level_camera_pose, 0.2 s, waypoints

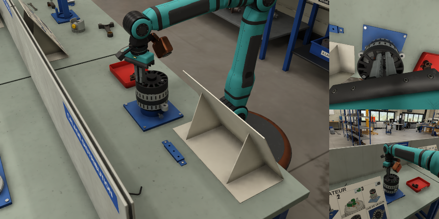R -99 708 1114, 0 100 0, -82 0 58, 9. Base. Camera 894, 0 61 79, 100 1 0
R475677528500600500418500558009 B500500500

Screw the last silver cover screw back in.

R475677529500600500432500573000
